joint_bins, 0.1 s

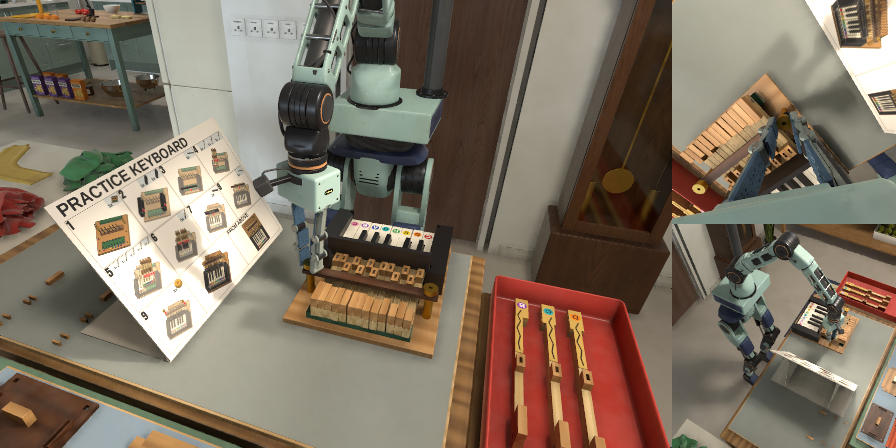R joints -10 44 -8 95 8 40 21, 568 40 104, 3 0 -100, -38 -92 -1, 23. Torso joints 437. Base. Camera 1144 308 579, -79 -30 -54, -35 94 0

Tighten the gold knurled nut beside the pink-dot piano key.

121 128 119 130 139 127 161 20 128 128 128 128
